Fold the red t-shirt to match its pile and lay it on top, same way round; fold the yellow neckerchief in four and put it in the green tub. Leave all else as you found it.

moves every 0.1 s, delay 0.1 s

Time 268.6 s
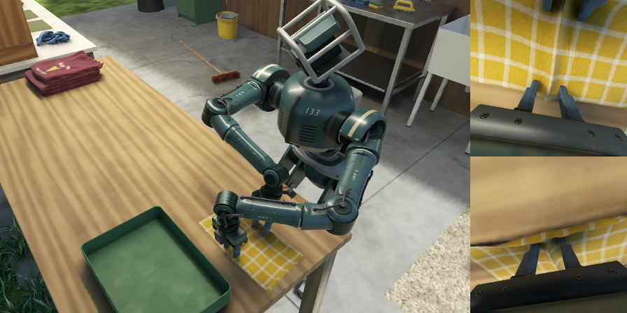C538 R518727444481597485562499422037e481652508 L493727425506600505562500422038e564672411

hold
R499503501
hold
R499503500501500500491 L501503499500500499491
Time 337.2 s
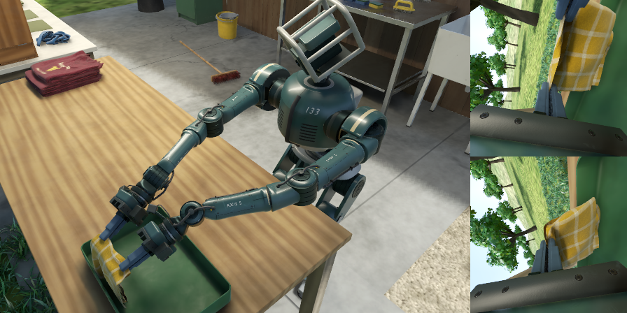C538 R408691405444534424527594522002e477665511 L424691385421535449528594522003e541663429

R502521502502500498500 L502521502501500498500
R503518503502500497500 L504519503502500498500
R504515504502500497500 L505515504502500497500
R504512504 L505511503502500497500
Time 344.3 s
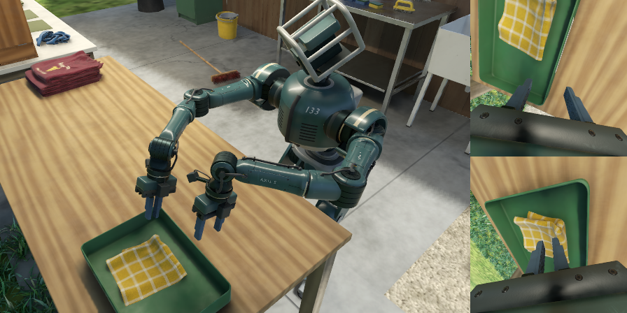C538 R434700435479592467572538558012e465653525 L481687413480597486571524566064e567645410

R495501500503501502500 L540492513505494495511
R496501499502501502500 L541493513505493496500
R497501499502501502496 L541494513504493496512
R496502499502502501500 L542494514504493495500e528496493
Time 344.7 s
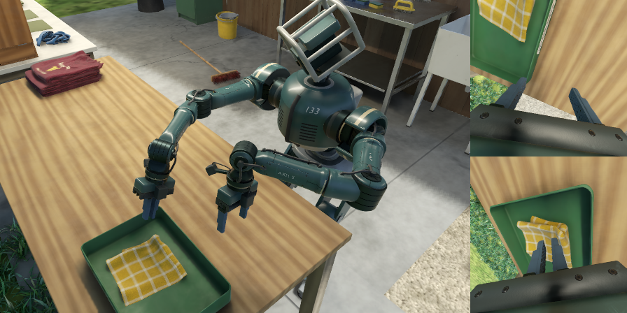C538 R432700434475592470571538559008e467652523 L498683418488599490566516573084e578644406

R496501499502502501500 L543495514505493495511e529496494
R497502499502501502500 L544496514505493495500
R497502500502501502494 L543497514505493496508
R497502500501502501500 L539498514504493496500
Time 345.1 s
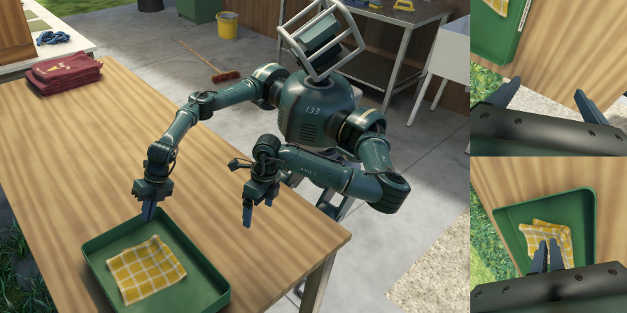C538 R430701434473593474572538559002e469652520 L516681423495600495559507580104e590644403

R498501499501502501500 L534499512504494496504
R498501499501501501500 L526499509503496497500
R499501500501500501500 L518500506503497498500
L510500503
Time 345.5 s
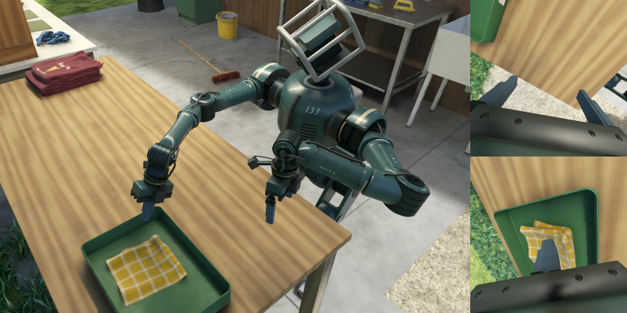C538 R429702434471593476572538558000e470653518 L529681427499600499553502585110e599645403

hold
hold
L499500500
hold
R498500502500501500500 B500500502
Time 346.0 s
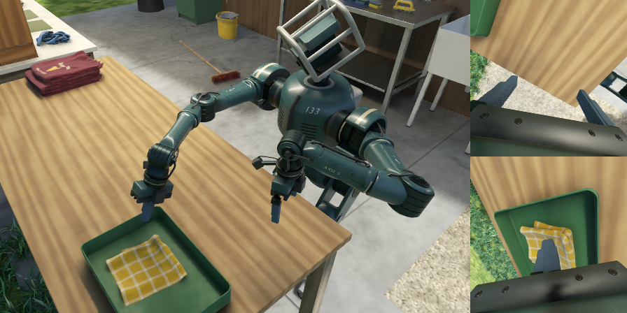C538 R429702434471593476572538558000e470653518 L530681428500600500552500585110e599645402

R496500506 B500500505
R493500510500502500500 B500500510
R491500514500503500500 B500500513
R489500516500503500500 B500500516
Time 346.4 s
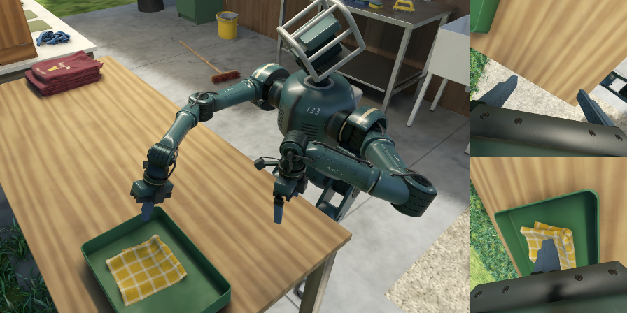C538 R429702434470593476573538558000e467652519 L533681427500600500550500587110e602645403

R487500519500504500500 B500500519
R486500521500504500500 B500500521
R486500522500504500500 B500500522
R485500523500504500500 B500500522
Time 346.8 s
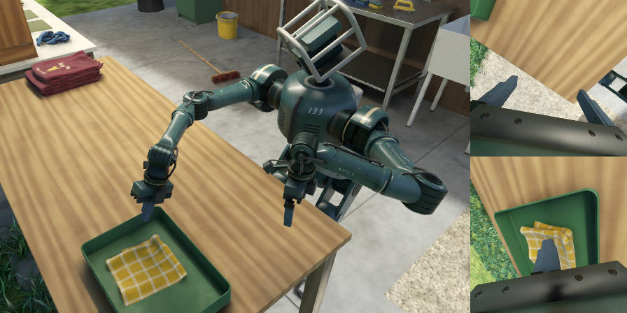C538 R429702434470593476572538558000e462652521 L539681424500600500545500589110e610645405

R485500522500504500500 B500500521
R486500520500504500500 B500500520
R488500518500504500500 B500500518
R490500516500504500500 B500500516
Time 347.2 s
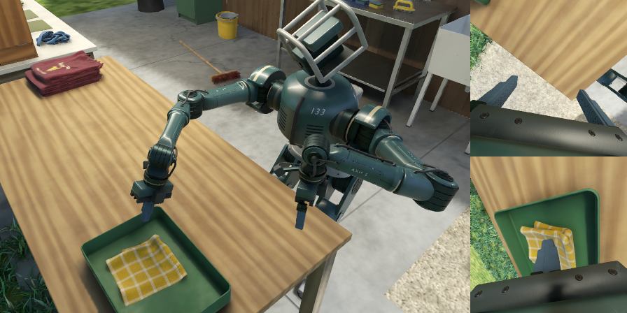C538 R429702434470592476572538558000e458652522 L546681422500600500540500592110e617645407

R492500513 B500500512
R494500509500502499500 B500500509
hold
R499500502 B500500502
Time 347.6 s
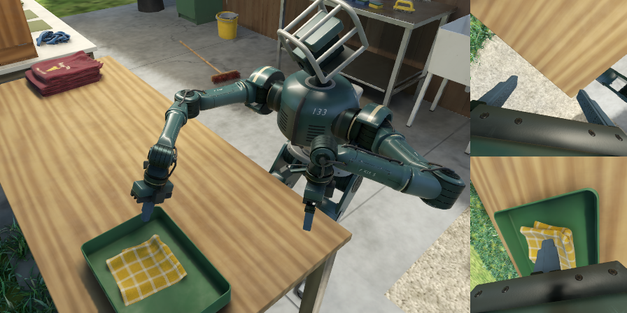C538 R429702434471593476573538557000e456652522 L549681422500600500537500593110e621645409

R498500502
R497500503 B500500503
R497500504500501500500 B500500505
R496500506 B500500507
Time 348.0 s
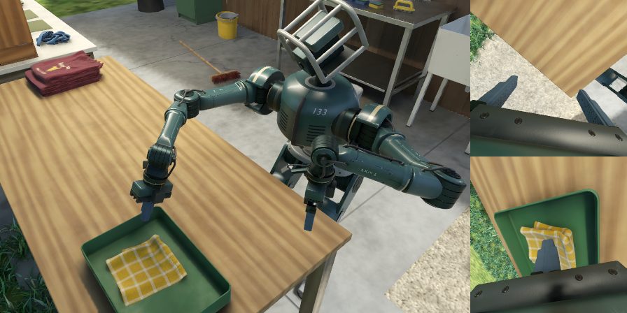C538 R429702434471593476573538558000e456652522 L550681421500600500536500593110e622645409

R495500508500502500500 B500500507
R494500509500502500500 B500500509
R493500511500502500500 B500500510
R492500512500502500500 B500500512
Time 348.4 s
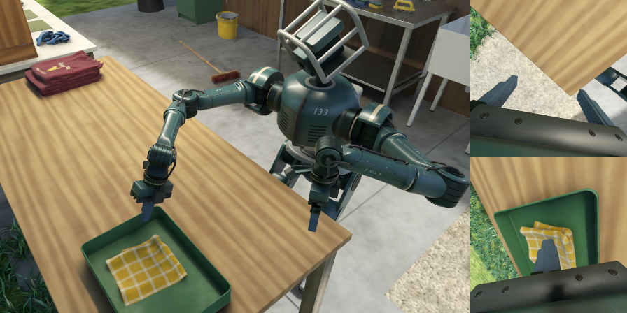C538 R429702434471593476573538558000e454652522 L552681421500600500534500594110e625645410

R491500513500503500500 B500500513
R490500514500503500500 B500500514
R490500515500503500500 B500500515
R489501517500503500500 B500500516
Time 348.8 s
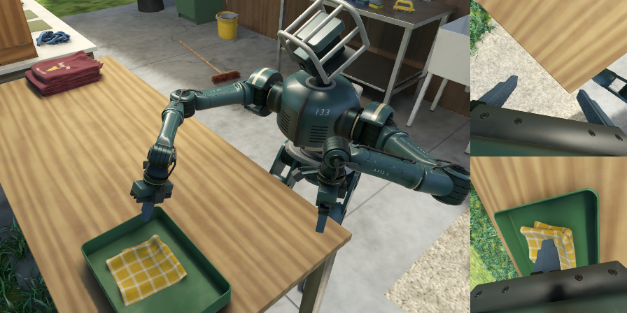C538 R429702434471593476573538557000e452651523 L557681420500600500530500595110e630645412

R488501517501503500500 B500500516
R488500518501504500500 B500500517
R488500518500504500500 B500500518
R488500519500504500500 B500500518
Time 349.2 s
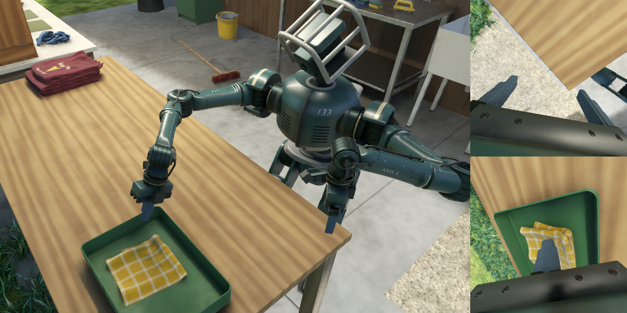C538 R429702434471593476573538557000e449651523 L563681419500600500525500597110e636645415

R488500518500503500500 B500500518
R488500518500503500500 B500500518
R488500519500504500500 B500500518
R487500519500504500500 B500500518
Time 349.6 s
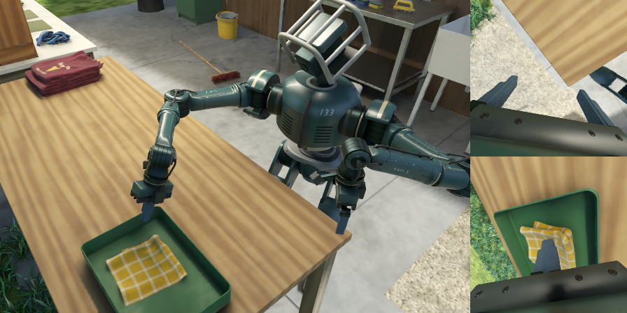C538 R429702435471593476573538557000e447652523 L569681419500600500520500598110e642645419

R488500518500504500500 B500500518
R489500517500503500500 B500500517
R489500516500503500500 B500500516
R489500516500503500500 B500500515
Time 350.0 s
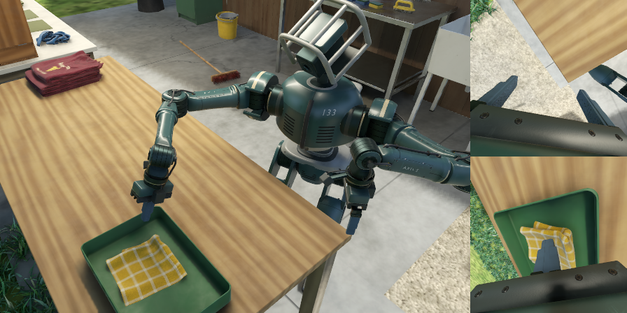C538 R429702435471593476572538558000e445652523 L574681419500600500515500599110e647645422

R490500515500503500500 B500500515
R491500514500503500500 B500500514
R491500513500503500500 B500500513
R492500512 B500500511
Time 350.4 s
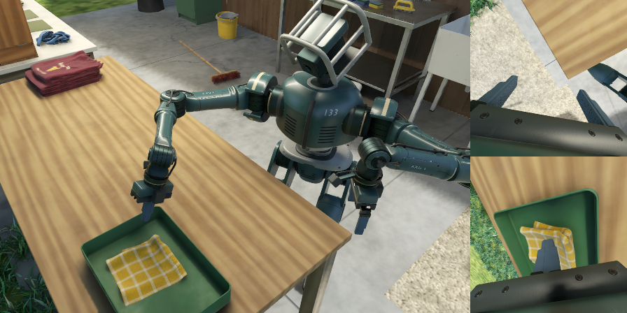C538 R429702435470592476573538557000e443652523 L579681419500600500511500599110e652645425

R493500510500502500500 B500500510
R494500508 B500500509
R495500507500502500500 B500500508
R496500506 B500500506
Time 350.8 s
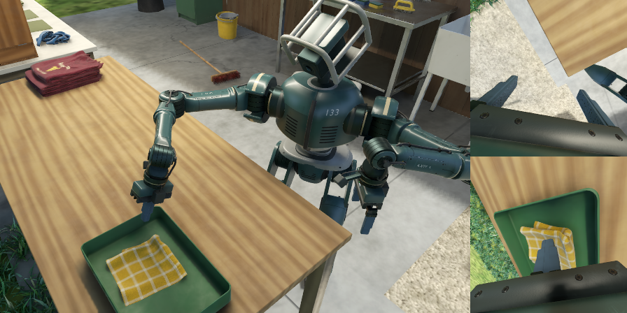C538 R429702434470592476572538558000e443652523 L582681419500600500508500600110e655645428

R497500505 B500500504
B500500503
R499500501
hold
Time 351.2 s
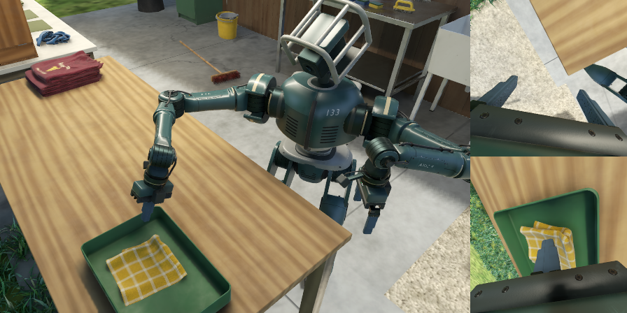C538 R429702434470592476572538558000e442652523 L583681419500600500507500600110e656645428

hold
hold
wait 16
R497501498501500500500
R493503496
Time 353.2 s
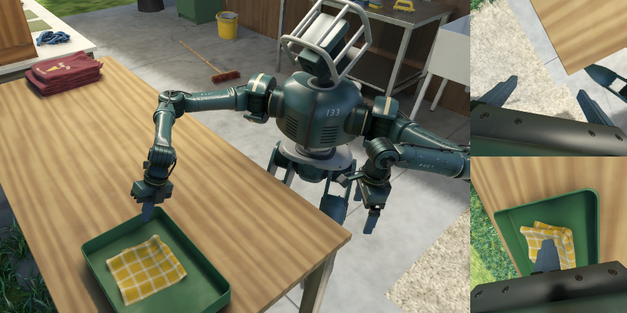C538 R429702434471592476572538558000e442652523 L583681419500600500507500600110e656645428

R489506494502501500500
R485508493503502500500
R483511491504501501500
R481513491505501501500
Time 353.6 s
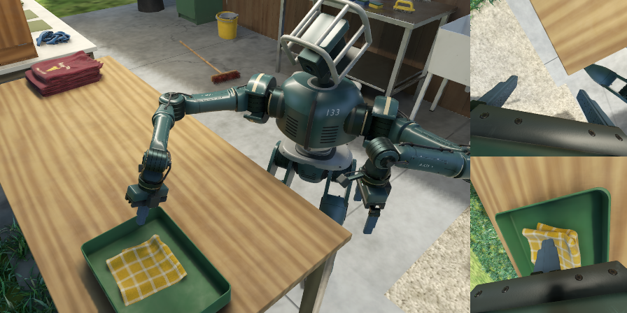C538 R424704432470593480573536558000e444653517 L583681419500600500507500600110e656645428

R482515491505502501500
R484515492504502500500
R486517492503501500500
R487518492502501501500
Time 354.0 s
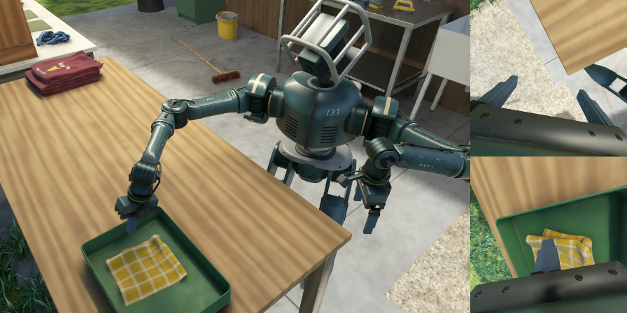C538 R416711428470594487574532559000e448656508 L583681419500600500507500600110e656645428

R490519493502500501500
R492518495502500501500
R494514497
R496510498
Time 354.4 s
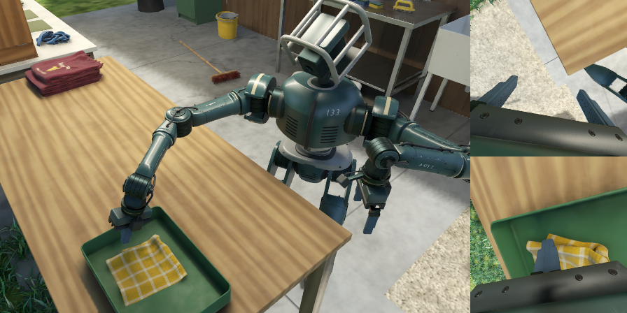C538 R412719426469594490574531559000e451659503 L583681419500600500507500600110e656645428

R498505499
R500502499501500500500
R500500500
hold
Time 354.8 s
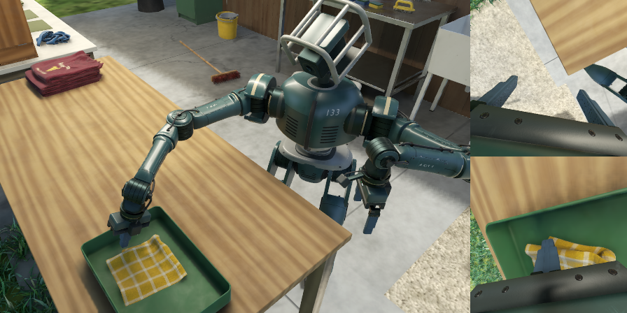C538 R412721425469594491574531560000e452660502 L583681419500600500507500600110e656645428

hold
R499502500
R499505500499501500500
R499508500
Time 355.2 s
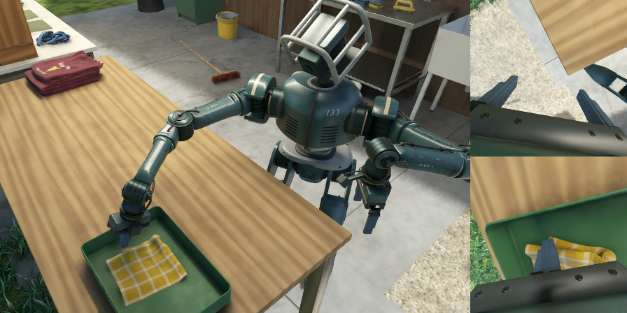C538 R411722425469594490575531559000e452661502 L583681419500600500507500600110e656645428

R499507500
R499505499
R499504499
hold
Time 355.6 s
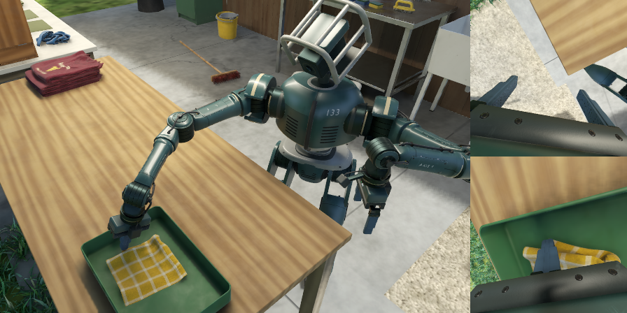C538 R411724425468594490575531559000e452662501 L583681419500600500507500600110e656645428

R500502500
hold
R500501500
R500501500
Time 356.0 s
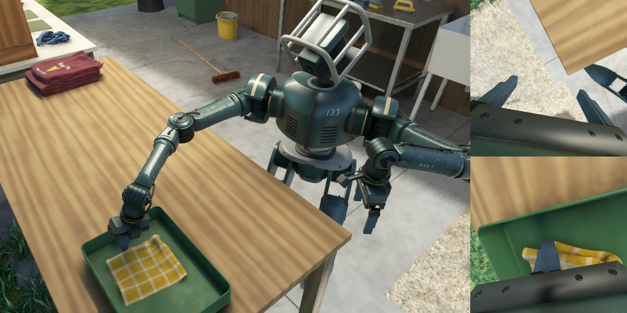C538 R411725425469594490575531559000e452662501 L583681419500600500507500600110e656645428

hold
R499501500
R499501499
hold
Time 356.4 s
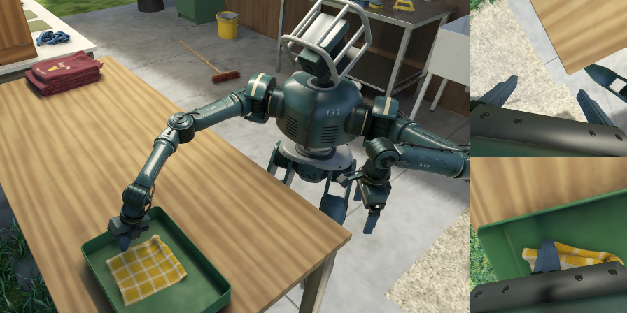C538 R410725425469594490575531559000e452662501 L583681419500600500507500600110e656645428

hold
R500500501
hold
hold
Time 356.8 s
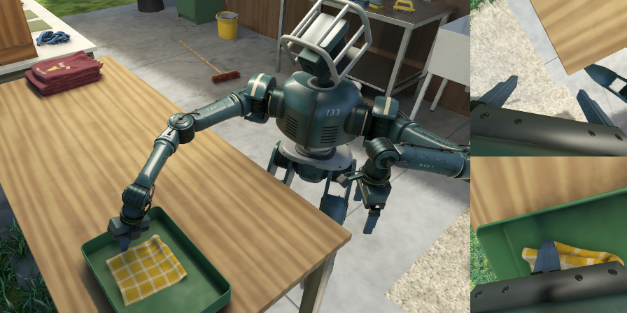C538 R411725425469594490575531559000e452662501 L583681419500600500507500600110e656645428

hold
R501501499
R501502499501499501500
R501503499
R501502499
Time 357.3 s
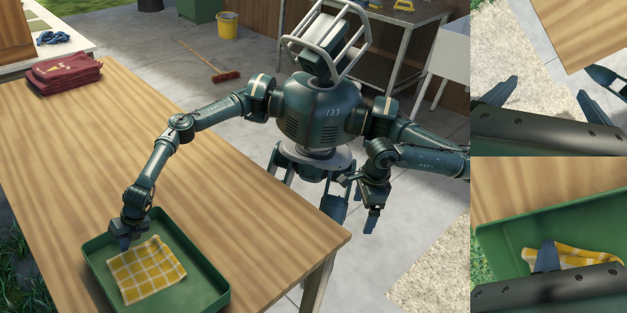C538 R411726425468594491574531560000e453663500 L583681419500600500507500600110e656645428

R500501499
R500502500
hold
hold
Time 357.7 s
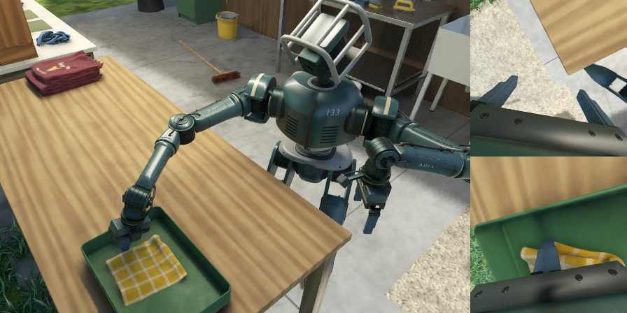C538 R411726425468594491574531560000e453663500 L583681419500600500507500600110e656645428

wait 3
R499502500
R498501499499500499500
R496501498
R495501497499501501500
R495501496
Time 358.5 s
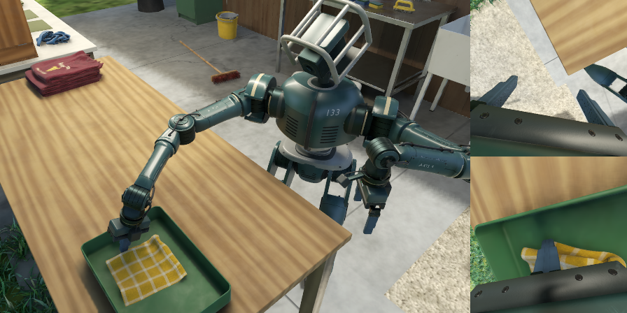C538 R410726424468594490574531559000e453663499 L583681419500600500507500600110e656645428

R494500496499500502500
R494500496
R493499496498500502500
R494499496
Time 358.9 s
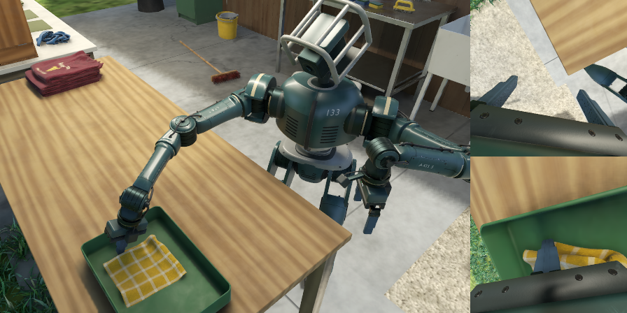C538 R408726422466593489574534558000e455663498 L583681419500600500507500600110e656645428

R494499496499500502500
R495500496
R496501497499500501500
R497501498
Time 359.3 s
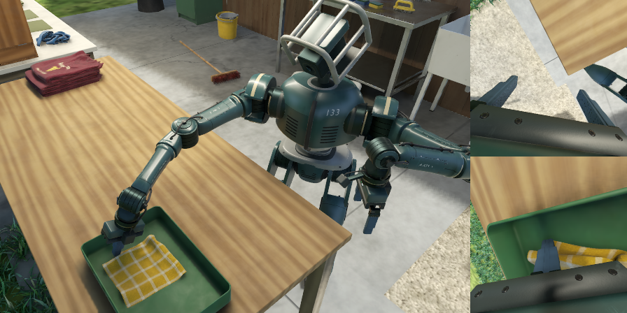C538 R405726421464592487573536558000e456664496 L583681419500600500507500600110e656645428

R498501499
hold
hold
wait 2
R499501499499499501500
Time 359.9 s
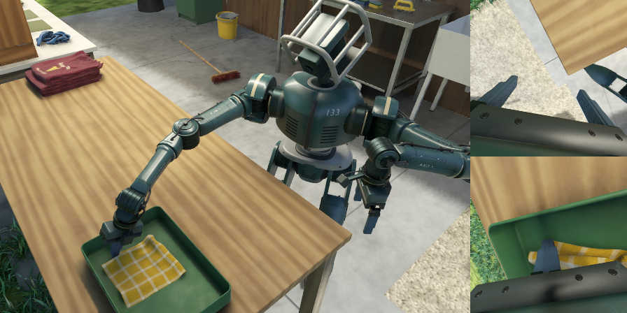C538 R404726421464592487573537557000e457664495 L583681419500600500507500600110e656645428

R497501497499499502500
R496501497499500502500
R496501496499500502500
R495501496498500503500
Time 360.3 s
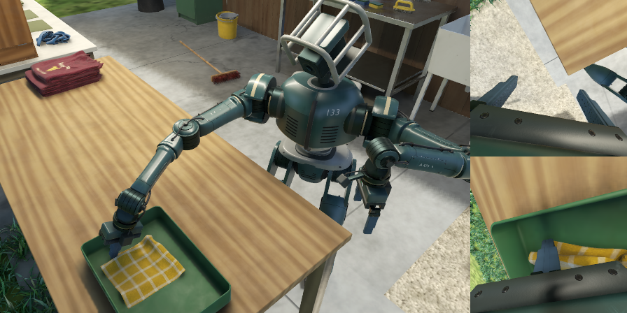C538 R403726419461591485572540557000e457665495 L583681419500600500507500600110e656645428

R495500495498500503500
R494500496498500503500
R495499495498500503500
R495499496498500502500
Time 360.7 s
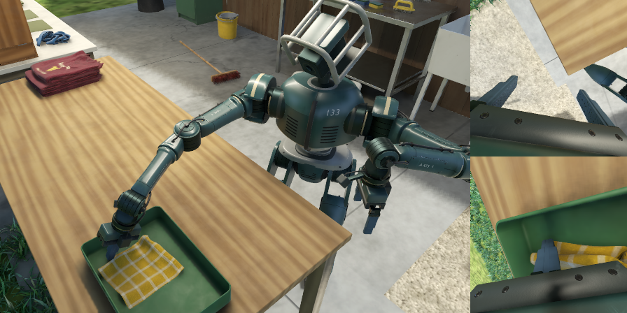C538 R401726418457589482570545556000e458665494 L583681419500600500507500600110e656645428

R496499496498500502500
R497500497
hold
hold
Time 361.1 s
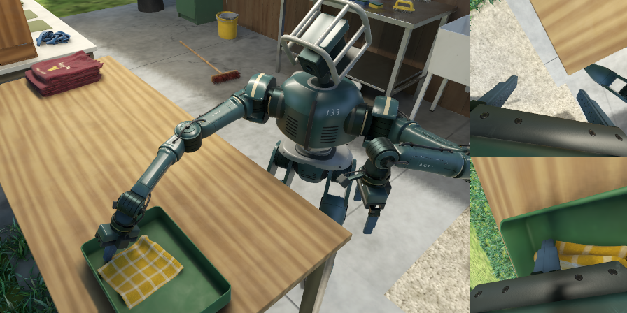C538 R400726416456588481569547555000e459665493 L583681419500600500507500600110e656645428

hold
R499500500
R499501500
hold
R500502499
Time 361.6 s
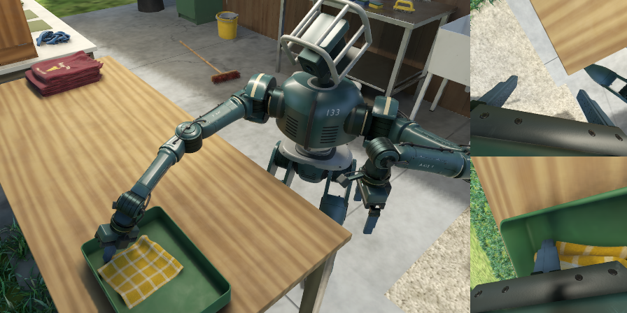C538 R400726416456588481569547555000e459666492 L583681419500600500507500600110e656645428

R499502499499500500500
R498502498
R498502497499500501500
R498501496499501502500
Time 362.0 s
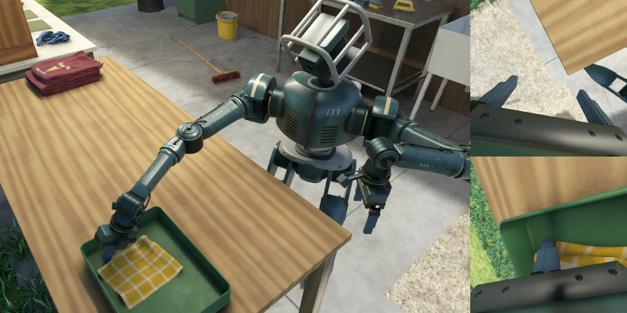C538 R399726416455587480569548555000e460666491 L583681419500600500507500600110e656645428

R498501496499500502500
R497501495499500502500
R498501495499500502500
R498500495498500502500
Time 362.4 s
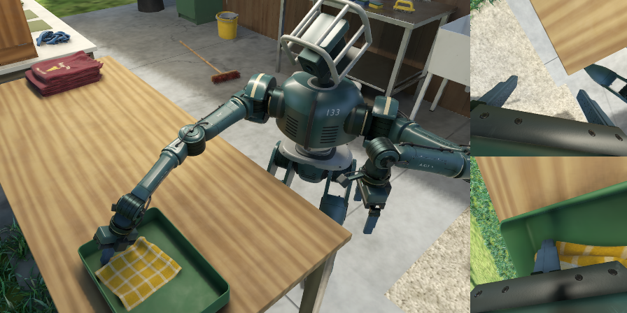C538 R398726414453585478567551554000e463667489 L583681419500600500507500600110e656645428

R498500496
R497500497499500501500
R499500497499500501500
hold
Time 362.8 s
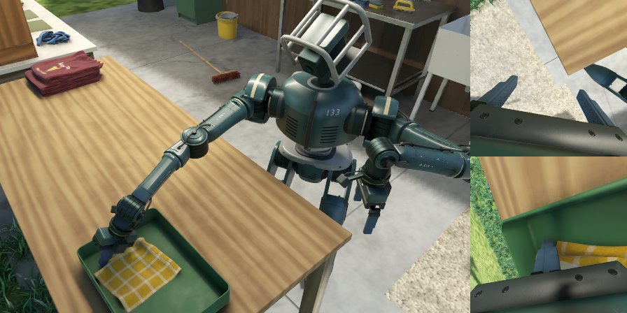C538 R397726412451584477566553553000e464668487 L583681419500600500507500600110e656645428

hold
hold
R499497501
R499493503501500499500
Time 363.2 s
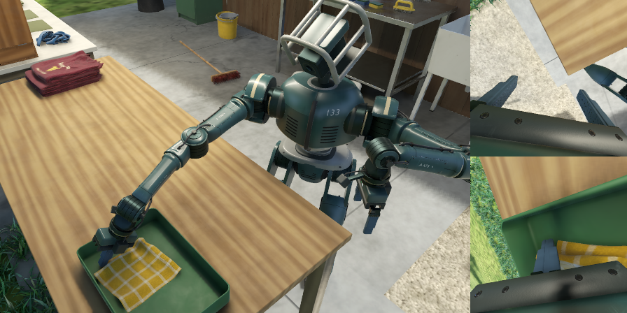C538 R397726412451584476566553553000e464667488 L583681419500600500507500600110e656645428

R499489505
R502485506501500498500
R505481507502500497500
R509479507503499495500
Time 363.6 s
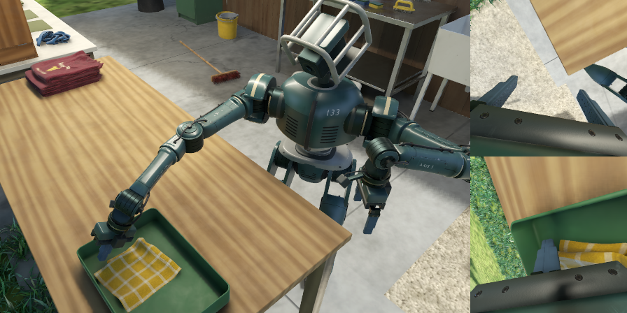C538 R398720415454586478568550554000e459663492 L583681419500600500507500600110e656645428

R512479508503499494500
R514481509503499494500
R515486510503498493500
R517491510503497492500
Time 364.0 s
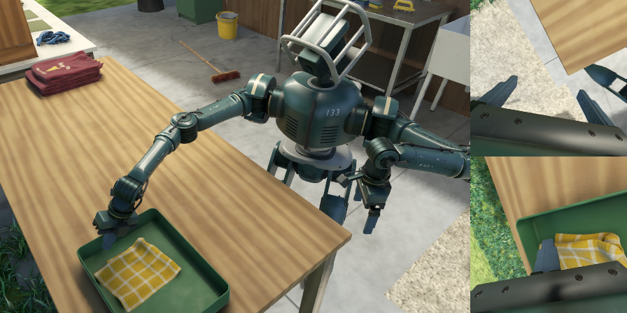C538 R404712418462590481571542557000e454658498 L583681419500600500507500600110e656645428

R519496511502495492500
R520498512502494491500
R519499513502494492500
R518499511502494492500
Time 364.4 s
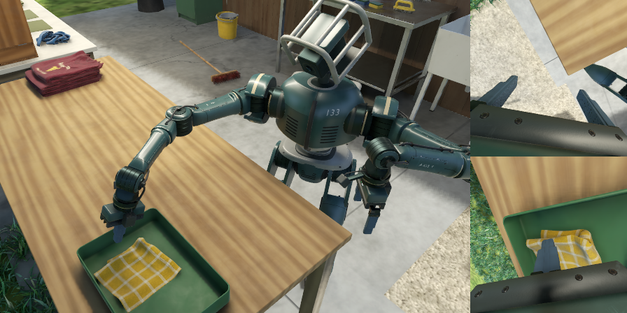C538 R412710423474595481570532564000e450656505 L583681419500600500507500600110e656645428

R514500509502496494500
R510500507502497496500
R506500504
hold
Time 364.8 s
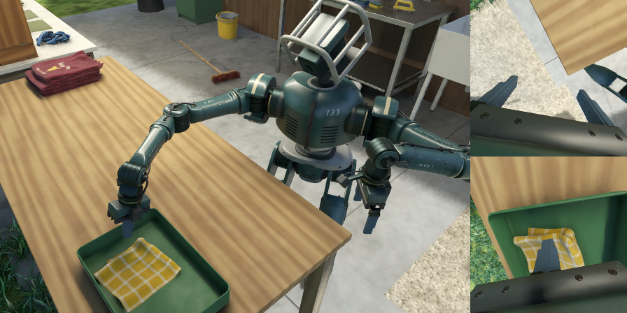C538 R416710426481597482569526568000e448656508 L583681419500600500507500600110e656645428

hold
hold
R502501499500500499500
R504502499
R506502499501500499500
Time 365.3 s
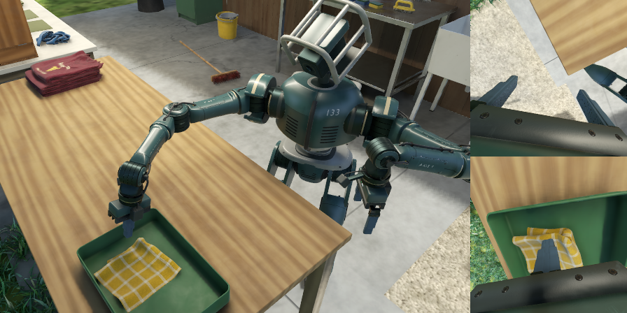C538 R417710426482597482569525568000e448656508 L583681419500600500507500600110e656645428

R507503500502500498500
R509504500502500498500
R510506500502500498500
R510506501502500498500
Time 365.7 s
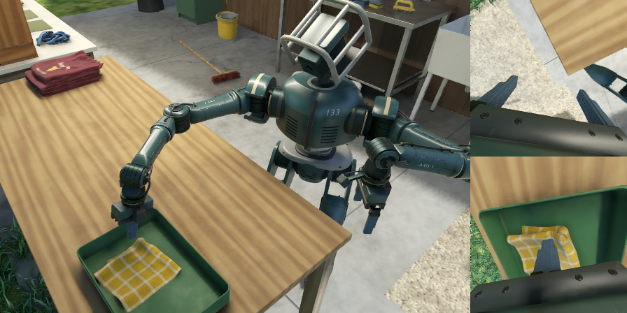C538 R420712426484597484570522568000e449657507 L583681419500600500507500600110e656645428

R509507501502500497500
R507508502502500497500
R506509502502500498500
R505509503502500498500
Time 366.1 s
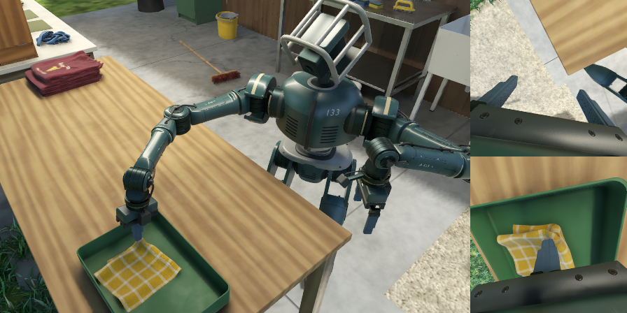C538 R424715426488598487570518569000e449658506 L583681419500600500507500600110e656645428

R506509504
R506508505
R506507505
R506507505
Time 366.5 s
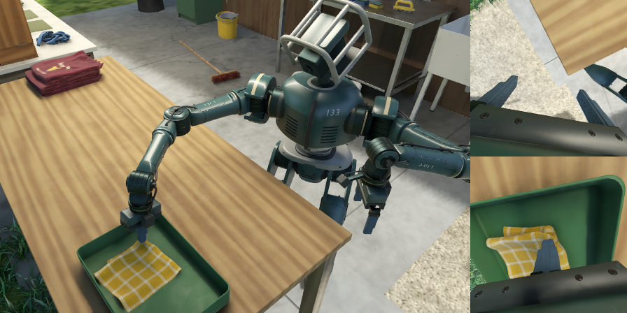C538 R426718428489599489571516569000e448660508 L583681419500600500507500600110e656645428

R506507505501500499500
R506506505
R506504505
R504503504
